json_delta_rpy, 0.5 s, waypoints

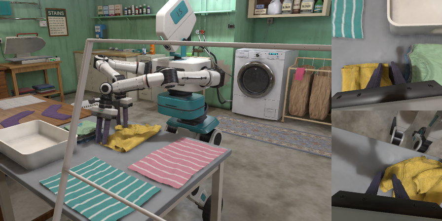R 385 -158 16, 1 0 -100, -14 99 0, 39. L 598 -77 17, 28 3 -96, 14 -99 1, 33. Base. Camera 1339 941 553, -74 -60 -30, -63 78 -1

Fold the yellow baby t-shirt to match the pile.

{"right": {"position": {"x": -1.0, "y": 6.7, "z": -2.9}, "rotation": {"roll": 0.3, "pitch": 0.4, "yaw": -0.4}, "grip": 0.04}, "left": {"position": {"x": -1.1, "y": 6.3, "z": -4.1}, "rotation": {"roll": 0.0, "pitch": 0.3, "yaw": -0.1}, "grip": 0.02}, "base": {"forward": -0.1, "left": 0.0, "turn_left": 0.0}}
